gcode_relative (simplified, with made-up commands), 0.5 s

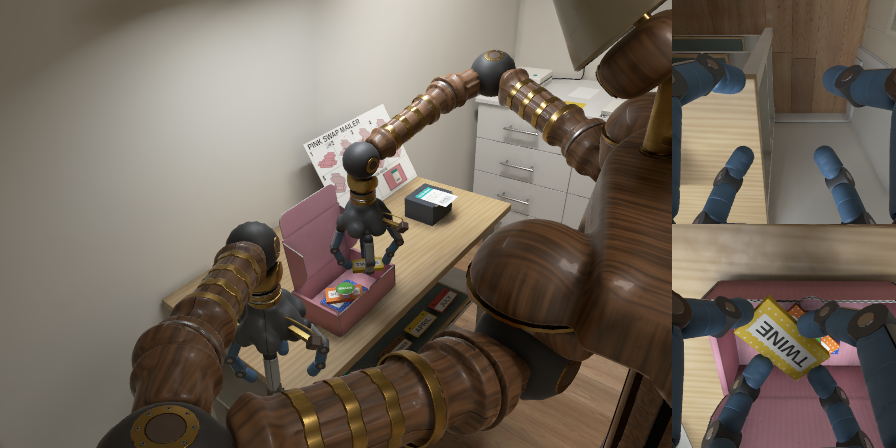R 586 -40 935, 2 -1 -100, 69 73 1, 74, tips 0 -47 178, 29 0 179, 0 46 178, -28 0 179. L 473 353 978, 0 0 -100, -70 71 0, 93, tips 0 56 179, 56 0 179, 0 -56 179, -56 0 179. Base. Camera -57 696 1683, 60 -59 -54, -74 -66 -10

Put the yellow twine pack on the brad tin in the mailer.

T1 G91 G1 X50.5 Y26.9 Z-60.9 A0.1 B-0.8 C-0.2 S58.9
T2 G91 G1 X0.1 Y-0.3 Z0.1 A0.0 B0.0 C0.0 S92.6
